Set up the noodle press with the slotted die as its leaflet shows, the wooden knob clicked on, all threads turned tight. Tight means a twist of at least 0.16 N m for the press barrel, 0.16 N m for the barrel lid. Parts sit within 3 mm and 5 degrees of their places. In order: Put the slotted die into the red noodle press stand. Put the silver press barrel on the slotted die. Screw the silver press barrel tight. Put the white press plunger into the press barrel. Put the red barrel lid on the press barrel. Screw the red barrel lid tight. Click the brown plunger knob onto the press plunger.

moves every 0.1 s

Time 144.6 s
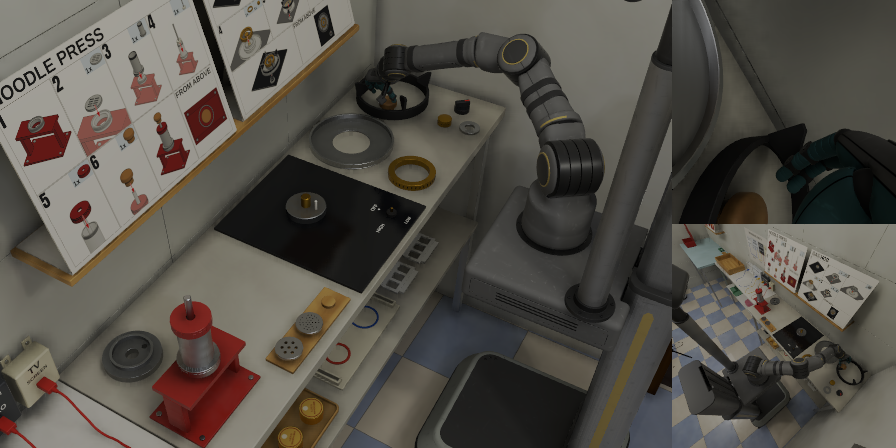C543 R531783672533589531431500572054t512506605i518573606m504573605e596714598

R501503500
R502504501
R502505502
R502505502
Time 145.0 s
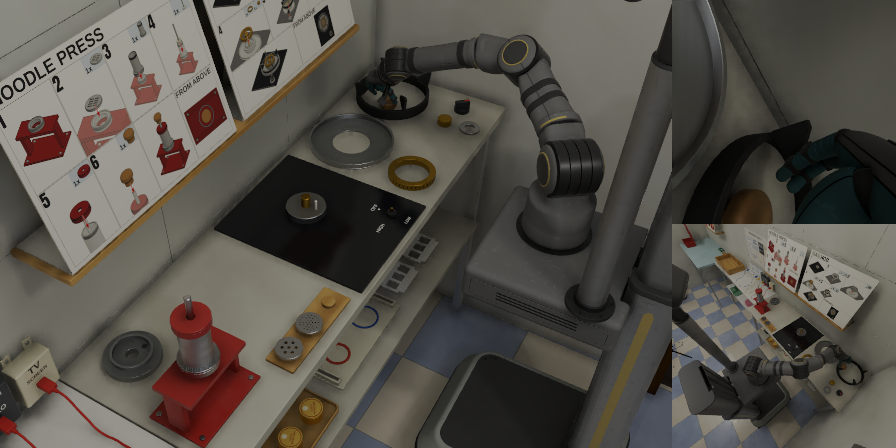C543 R532785673533589531431500572054t512506605i518573606m504573605e596714598

R502506502500500501500
R502505501
R502505502
R502505502
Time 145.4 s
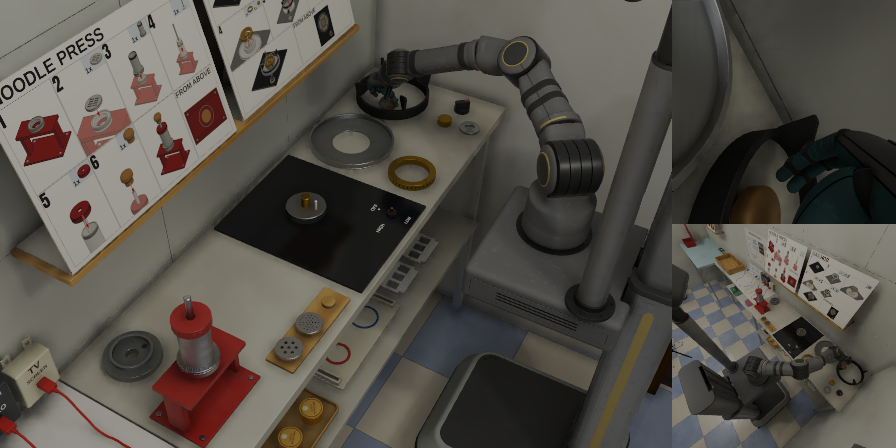C543 R533787673532589531431500573054t512506605i518573606m504573605e597715599

R502505502
R502505502
R502505502
R501505501
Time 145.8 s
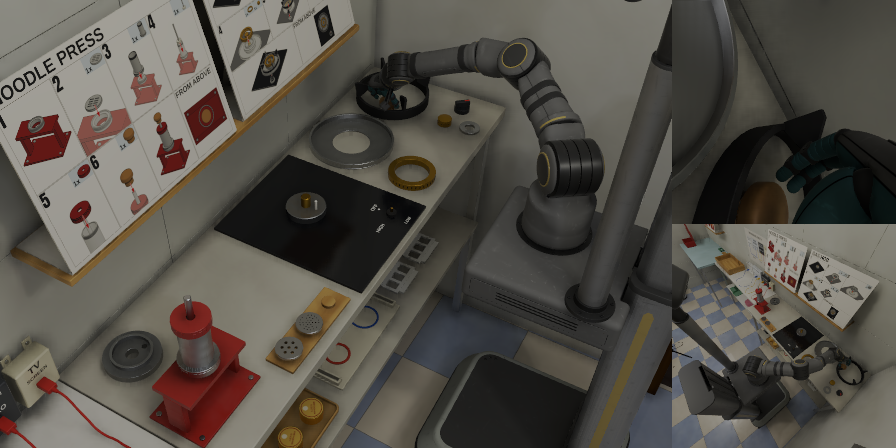C543 R534789674532589531431500572054t512506605i518573606m504573605e597716599

hold
hold
hold
R501499500t500503500i500496500m500495500
hold
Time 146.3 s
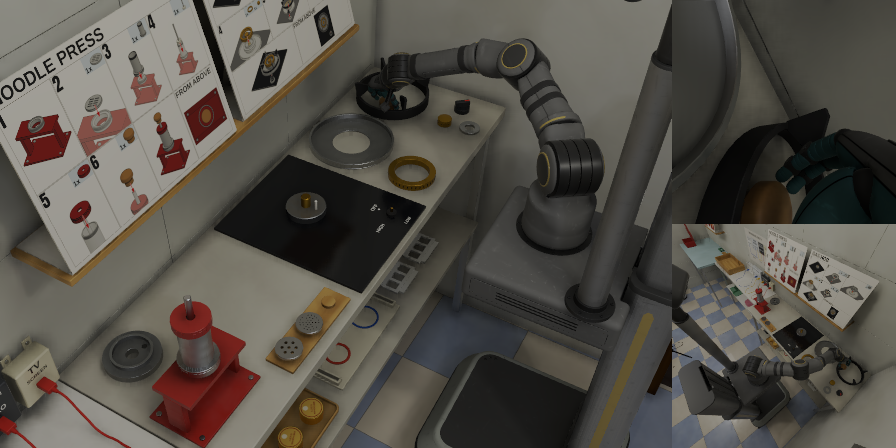C543 R534790674532589531431500572051t513507605i518571606m504570605e597717599

Rt500503500i500496500m500495500
Rt500503500i500496500m500495500
Rt500503500i500495500m500495500
Rt500504500i500495500m500495500
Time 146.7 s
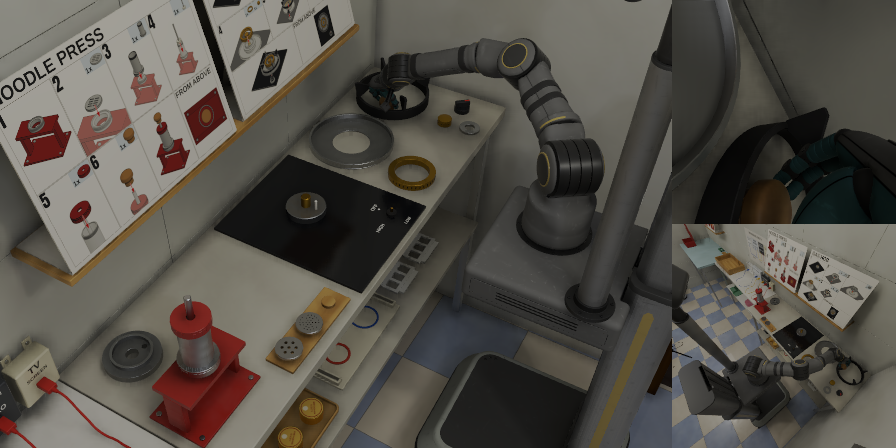C543 R534790674532589531431500572042t513510605i518566606m504564605e597717599

Rt500504500i500495500m500495500
Rt500499500i500499500m500495500
Rt500506499i500495499m500498499
Rt501520496i500488497m500495498
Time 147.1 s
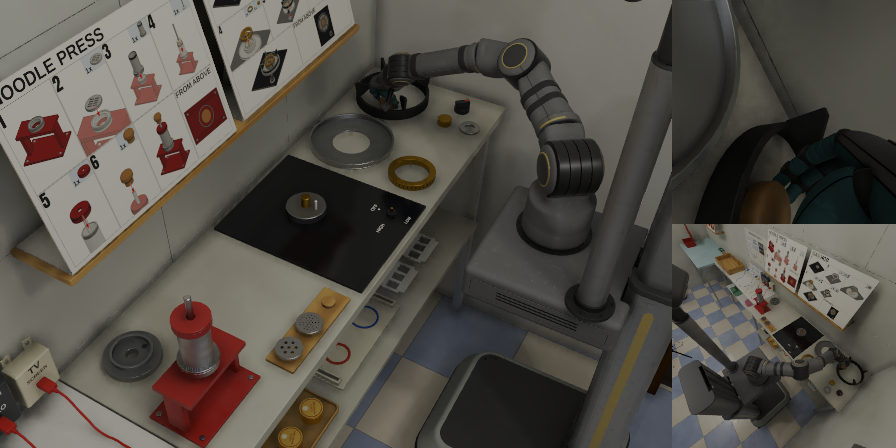C543 R534790674532589531431500572039t513511605i518563605m504562605e597717599

Rt502526495i500486497m500494498
Rt502524495m500493498
Rt502525494i499484496m500491497
Rt502526494i499483496m500490497
hold
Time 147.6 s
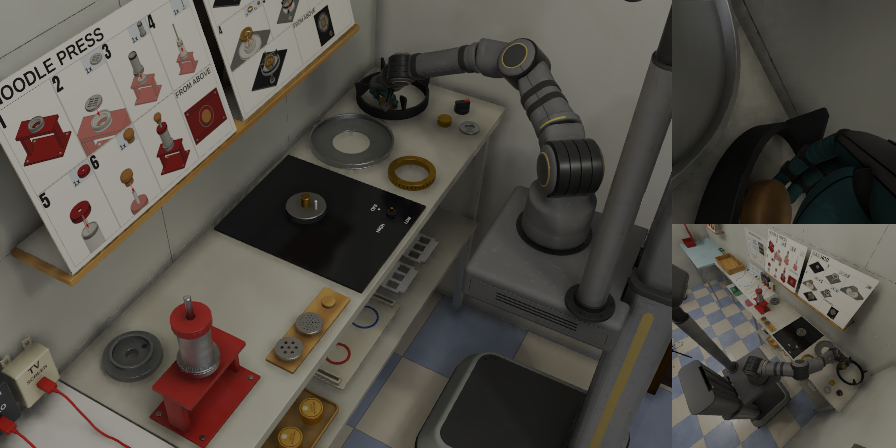C543 R534790674532589531431500572037t512513604i518563605m503562605e597717599

Rt503527493i499482495
hold
Rt503528492i499482495
R499494500t503529492i499481495m501490497
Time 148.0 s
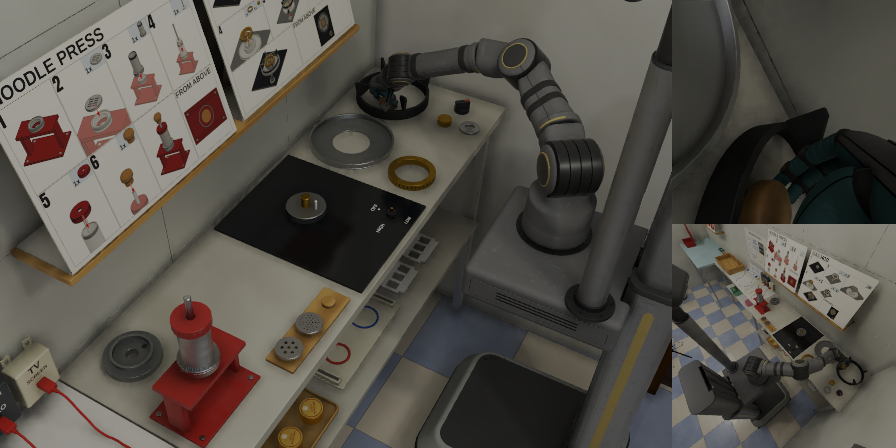C543 R534790674532589531431500572036t512513605i518562605m503561605e597717599

R496483501t503530492
R494473502i500480495m501489497
R492469502t503531491i500480494
R491469498i499479494
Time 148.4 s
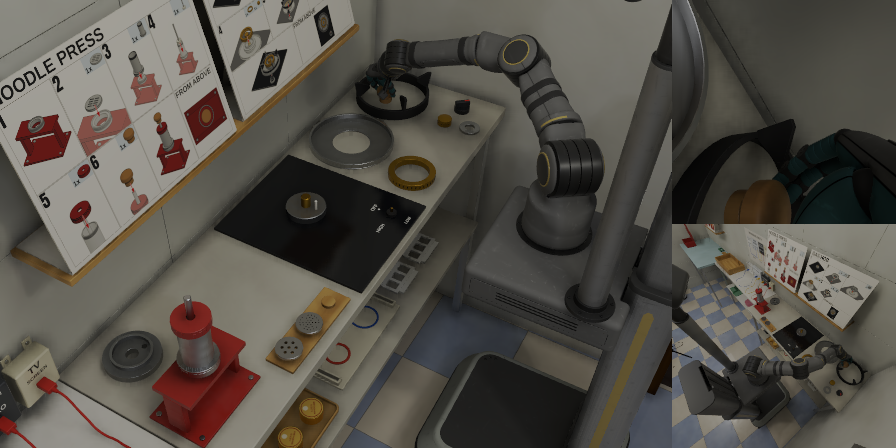C543 R532780675532589531431500572036t513513605i518562605m504561605e597714598

R490469489t503532490
R489469476t503533490
R486470461i500478493m500488496
R485472450
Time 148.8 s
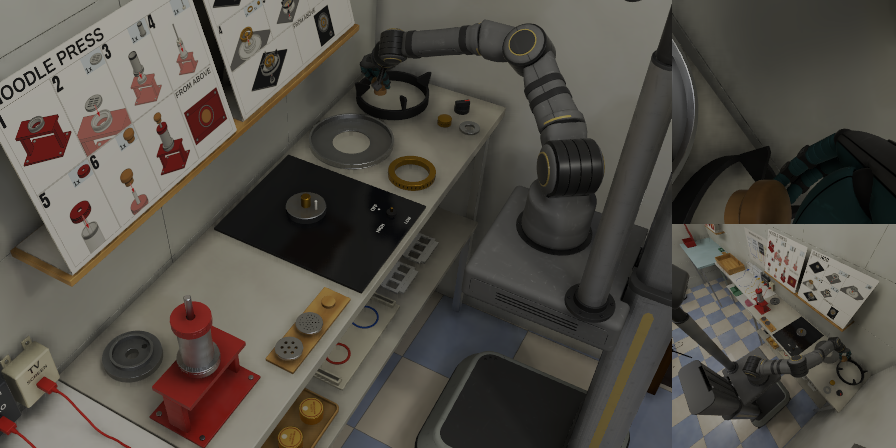C543 R527769664532589531431499572036t513513605i518562605m503561605e597706595

R484473444
R484475442e499468480
R484475442500499499500
R485476443500495499500
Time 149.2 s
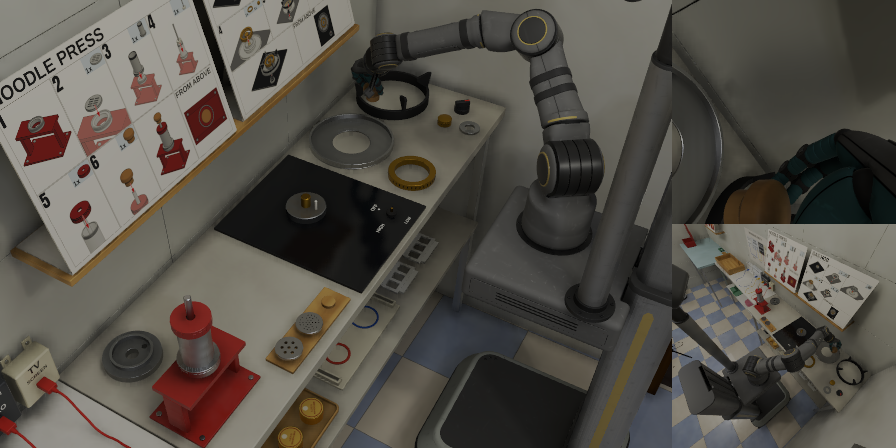C543 R522760646532589532431499572036t512513605i519562605m503561605e598694588

R485477444499487500500
R486478445499481500500
R487478446499479500500
R486478447499478499500
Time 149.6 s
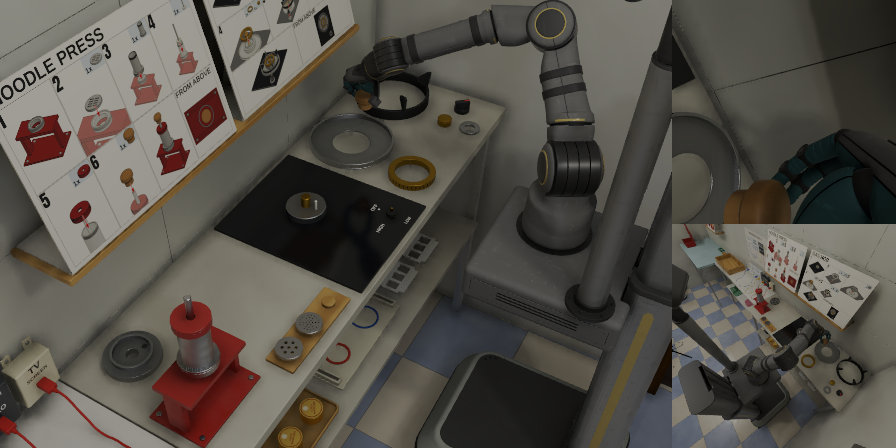C543 R516751623524589539416499554036t512513605i519562605m503561605e602685581

R484476449499478499500
R483475450500477500500
R482474451500477500500
R481473452500477500500
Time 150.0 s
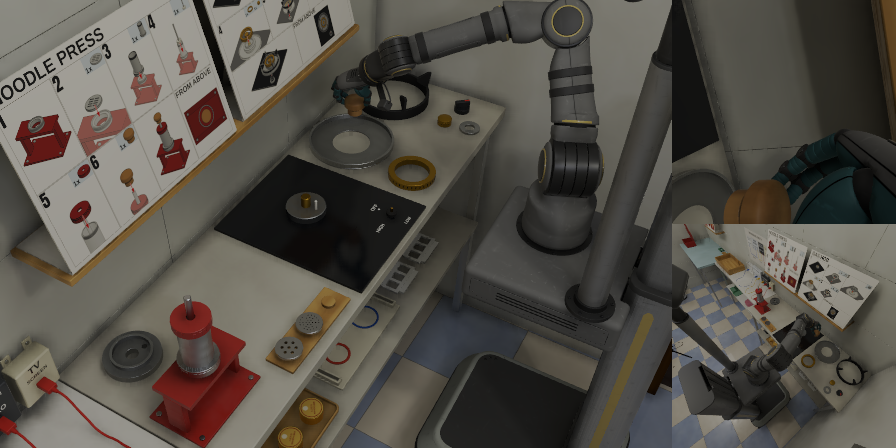C543 R511743606514589544405499530036t512513605i519562605m503561605e606680576

R480472453499478500500t504533489
R479471453499478500500
R478471454499477500500
R478470455500477500500e492508509
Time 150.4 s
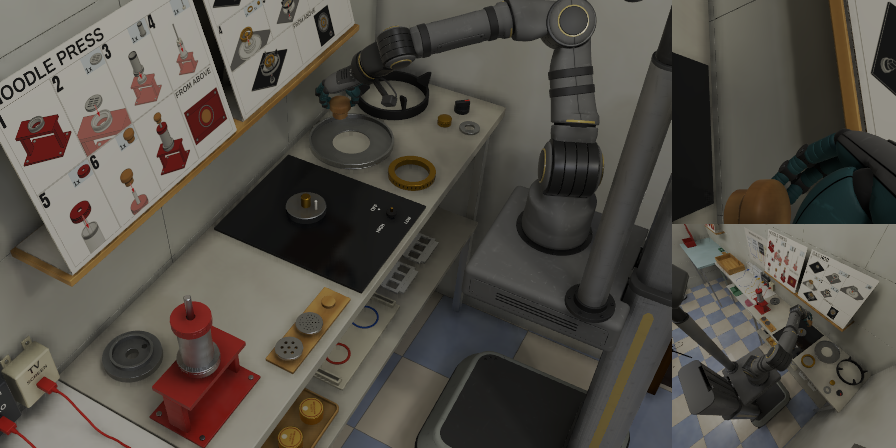C543 R503732588501589546400500502036t513513604i519562605m503561605e606680575

R477470457500478500500
R477469458500478500500
R476469458500478500500
R478471461499481500500
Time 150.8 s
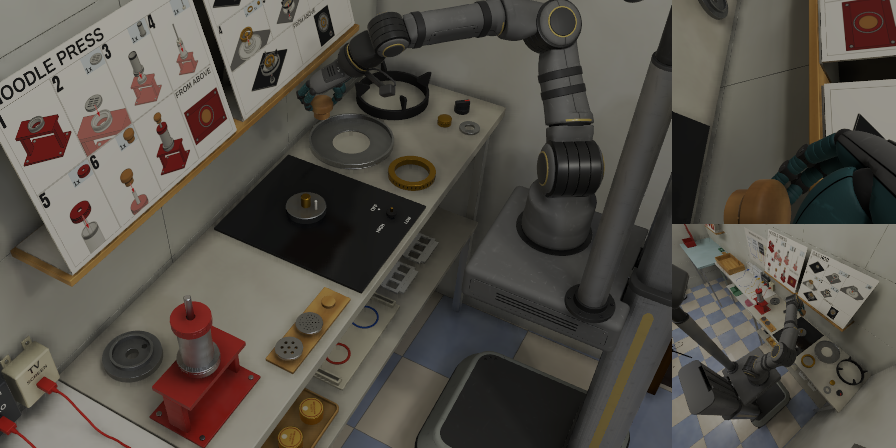C543 R493719570486589544405500470036t513513604i519562605m503561605e600683578

R480475468499487500500
R486483478500493500500
R493491489500497500500
hold
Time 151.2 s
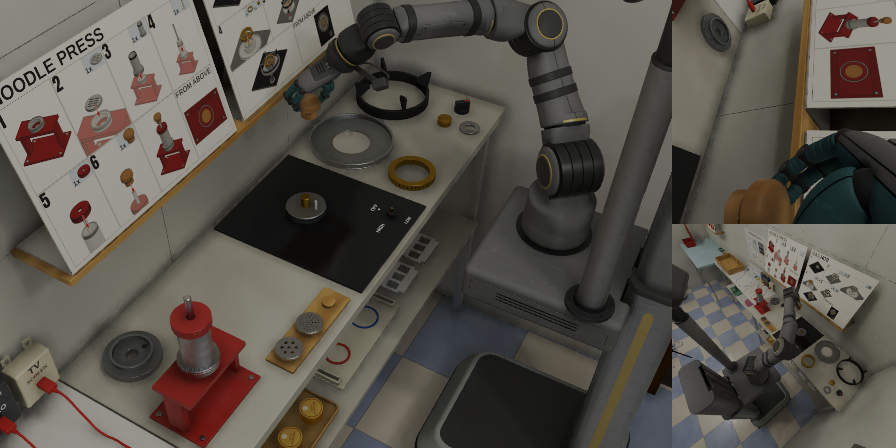C543 R488714562483589542408501461036t513513604i519562605m503561605e594683576

hold
hold
hold
hold
B499504500
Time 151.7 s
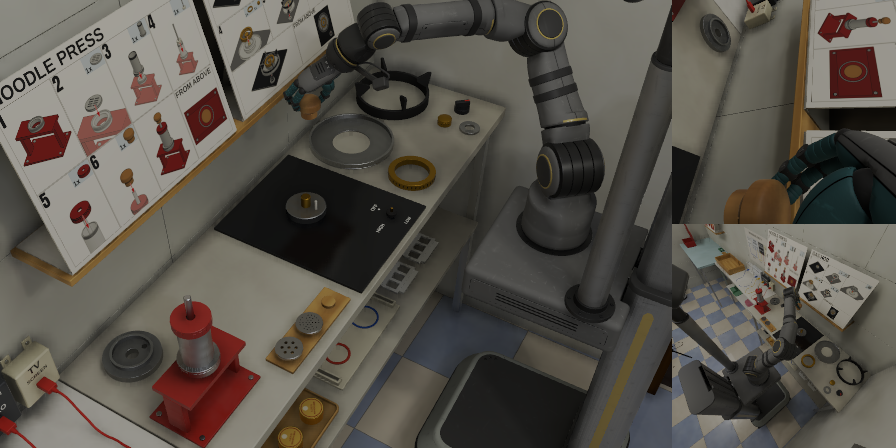C543 R488714562483589542408501461036t513513604i519562605m503561605e594683576

B498512500
B497522500
B496530500
B494538500
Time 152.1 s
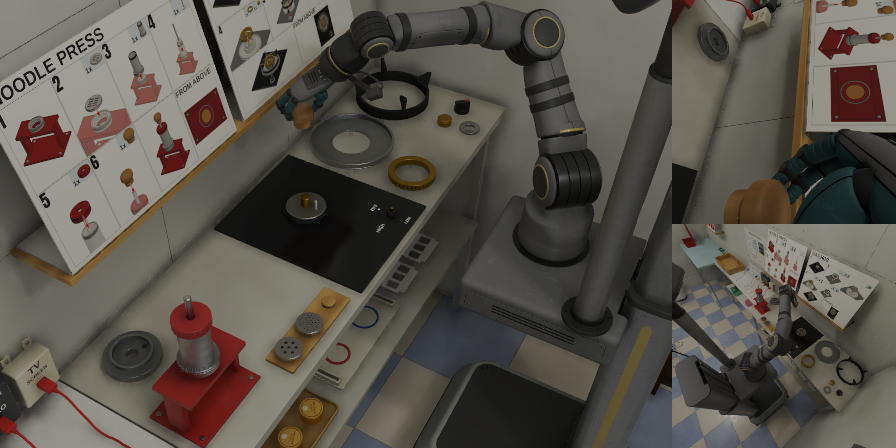C543 R484714552483589542408500461036t513513604i519562605m503561605e591683568

B493546500
B492552500
B492558500
B491562500
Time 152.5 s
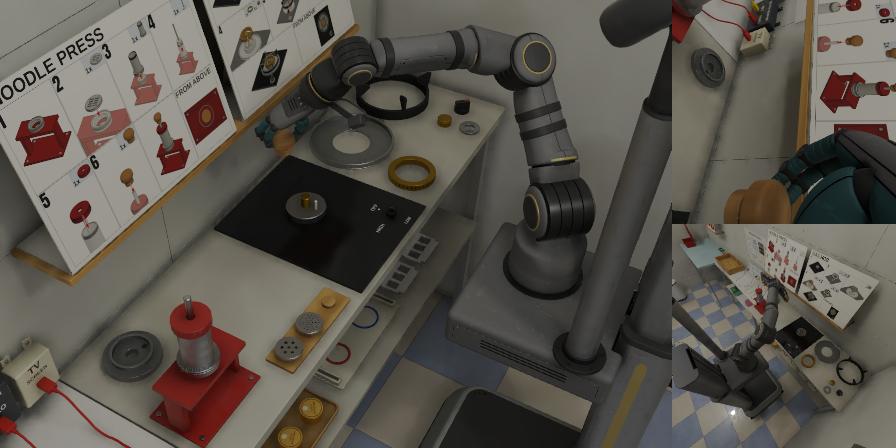C543 R476714530483589542408500461036t513513604i519562605m503561605e582683548

B490566500
B490568501
B490570501
B490570500
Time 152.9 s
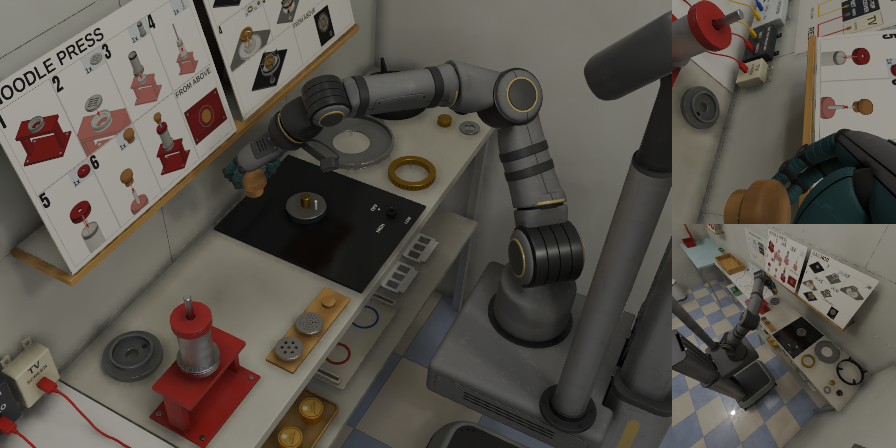C543 R465714502483589542408501461036t513513604i519562605m503561605e572683520

Rt505533490m501488496 B490568500
B490566500
B491563500
B492558500
